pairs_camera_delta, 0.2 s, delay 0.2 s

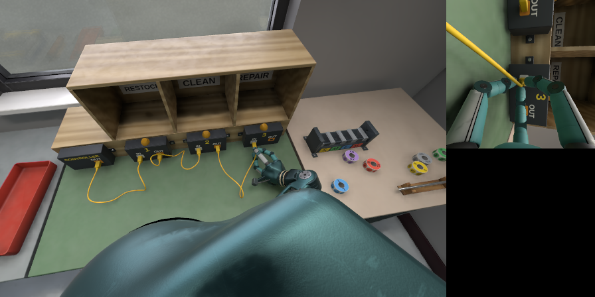R 142 14 770, -45 -65 61, 42 -76 -49, 13, tips 0 -17 152, 14 8 153, -10 6 152. Base. Head -43 57. Camera 704, 0 -54 -84

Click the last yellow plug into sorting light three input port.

position x=+0 y=+0 z=+0 rotation rx=+0.1 ry=-0.1 rz=-0.1 grip=-9 thumb thumb_x=+0 thumb_y=+8 thumb_z=+0 index index_x=-7 index_y=-4 index_z=+0 middle middle_x=+0 middle_y=+0 middle_z=+0 | base forward=+0 left=+0 turn_left=+0.0
